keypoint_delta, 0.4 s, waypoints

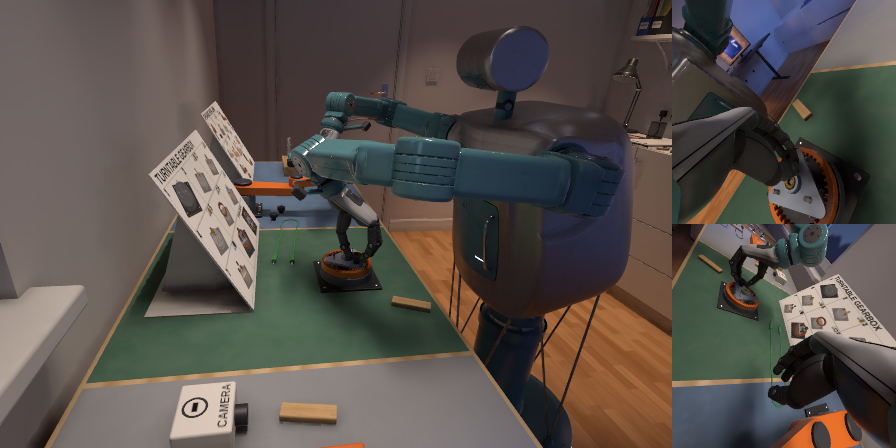R -19 307 1060, 0 100 0, -49 0 -87, 17, tips 15 31 125, 24 62 125, 6 63 125. L 60 372 737, 0 100 0, -97 0 24, 16, tips 15 -31 124, 24 -63 125, 6 -63 125. Base. Camera 440, 2 38 92, 100 -5 0

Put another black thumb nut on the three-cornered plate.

R500500500503501504498501496t500499500i500500500m500500500 L502498501494500479503500521t500503500i500497500m500497500 B500500500
